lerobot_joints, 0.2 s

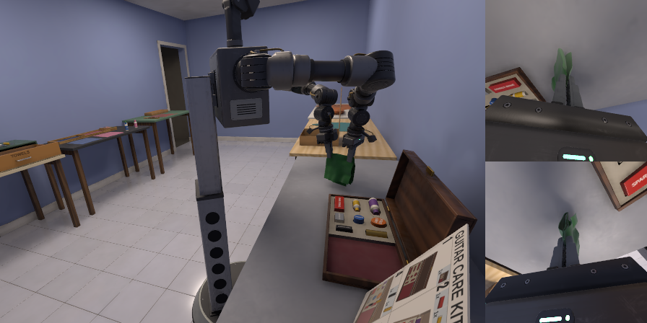R joints 89 14 -115 86 -55 3 43, 542 -84 159, 1 17 -99, -87 -49 -9, 3. L joints 82 4 -104 93 -71 -18 116, 492 7 158, 16 -9 -98, 87 49 9, 4. Torso joints 894. Base. Camera -142 -1065 546, 17 93 -32, 98 -20 -6
{"right_j1.pos": 88.9, "right_j2.pos": 13.8, "right_j3.pos": -115.0, "right_j4.pos": 86.4, "right_j5.pos": -55.1, "right_j6.pos": 2.7, "right_j7.pos": 43.4, "right_grip.pos": 3, "left_j1.pos": 81.9, "left_j2.pos": 4.3, "left_j3.pos": -103.6, "left_j4.pos": 93.3, "left_j5.pos": -70.7, "left_j6.pos": -17.7, "left_j7.pos": 116.4, "left_grip.pos": 4, "t1.pos": 894.4, "forward.pos": 0.0, "left.pos": 0.0, "turn_left.pos": 0.0}

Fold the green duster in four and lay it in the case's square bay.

{"right_j1.pos": 90.9, "right_j2.pos": 20.7, "right_j3.pos": -114.2, "right_j4.pos": 90.5, "right_j5.pos": -54.8, "right_j6.pos": 1.3, "right_j7.pos": 44.5, "right_grip.pos": 1, "left_j1.pos": 86.3, "left_j2.pos": -2.2, "left_j3.pos": -106.3, "left_j4.pos": 87.2, "left_j5.pos": -68.6, "left_j6.pos": -13.7, "left_j7.pos": 112.8, "left_grip.pos": 5, "t1.pos": 891.8, "forward.pos": 0.0, "left.pos": 0.0, "turn_left.pos": 0.0}
